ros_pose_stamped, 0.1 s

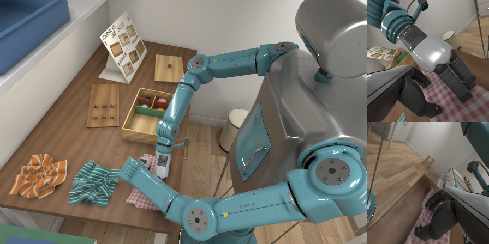R 388 3 16, 0 0 -100, 7 100 0, 56, tips 15 11 124, 21 82 125, 4 82 125. L 461 -4 16, 0 1 -100, 5 100 0, 56, tips 15 -11 125, 21 -82 125, 4 -82 125. Base. Camera 377 501 853, -4 -72 -70, -99 -8 14
right_pose: {position: {x: 0.3881, y: 0.0032, z: 0.0156}, orientation: {x: -0.035, y: -0.999, z: 0.000, w: 0.001}}
right_gripper: {position: 0.0560}
right_thumb: {thumb_x: 0.0148, thumb_y: 0.0113, thumb_z: 0.1240}
right_index: {index_x: 0.0211, index_y: 0.0821, index_z: 0.1255}
right_middle: {middle_x: 0.0039, middle_y: 0.0824, middle_z: 0.1253}
left_pose: {position: {x: 0.4613, y: -0.0041, z: 0.0157}, orientation: {x: -0.026, y: -1.000, z: -0.003, w: 0.002}}
left_gripper: {position: 0.0559}
left_thumb: {thumb_x: 0.0150, thumb_y: -0.0113, thumb_z: 0.1247}
left_index: {index_x: 0.0210, index_y: -0.0820, index_z: 0.1254}
left_middle: {middle_x: 0.0042, middle_y: -0.0823, middle_z: 0.1250}
base: {forward: 0.0000, left: 0.0000, turn_left: 0.000}

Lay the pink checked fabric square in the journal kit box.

right_pose: {position: {x: 0.3881, y: 0.0031, z: 0.0141}, orientation: {x: -0.034, y: -0.999, z: 0.000, w: 0.001}}
right_gripper: {position: 0.0562}
right_thumb: {thumb_x: 0.0148, thumb_y: 0.0111, thumb_z: 0.1240}
right_index: {index_x: 0.0211, index_y: 0.0822, index_z: 0.1255}
right_middle: {middle_x: 0.0039, middle_y: 0.0825, middle_z: 0.1252}
left_pose: {position: {x: 0.4614, y: -0.0040, z: 0.0145}, orientation: {x: -0.026, y: -1.000, z: -0.003, w: 0.002}}
left_gripper: {position: 0.0562}
left_thumb: {thumb_x: 0.0151, thumb_y: -0.0111, thumb_z: 0.1247}
left_index: {index_x: 0.0210, index_y: -0.0822, index_z: 0.1254}
left_middle: {middle_x: 0.0042, middle_y: -0.0825, middle_z: 0.1251}
